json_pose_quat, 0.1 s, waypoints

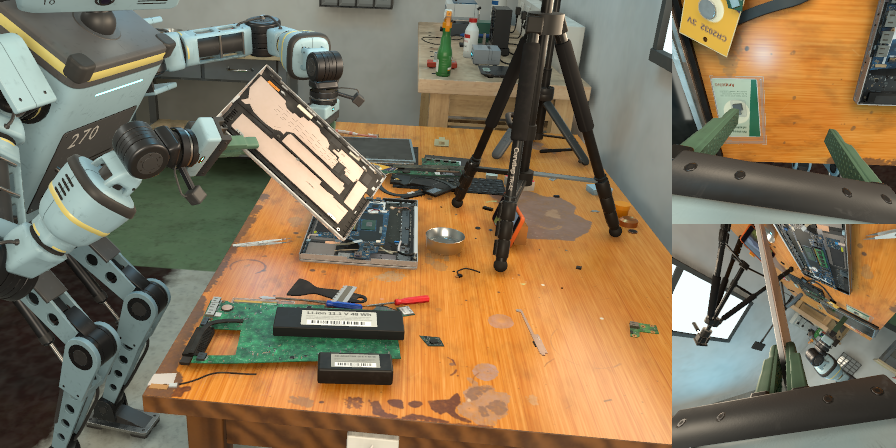R 551 -164 236, 51 85 -15, -63 25 -74, 7. L 531 316 87, 0 0 -100, 1 -100 0, 110. Base. Camera 1048 -1238 597, -27 88 -40, 95 30 3
{"right": {"position": [0.551, -0.164, 0.236], "rotation": [0.651, -0.610, 0.448, 0.062], "gripper": 0.007}, "left": {"position": [0.531, 0.316, 0.087], "rotation": [0.001, -1.000, -0.003, 0.001], "gripper": 0.110}, "base": [0.000, 0.000, 0.000]}

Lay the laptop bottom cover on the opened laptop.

{"right": {"position": [0.575, -0.133, 0.265], "rotation": [0.617, -0.473, 0.595, 0.204], "gripper": 0.000}, "left": {"rotation": [0.000, -1.000, -0.003, 0.001]}}
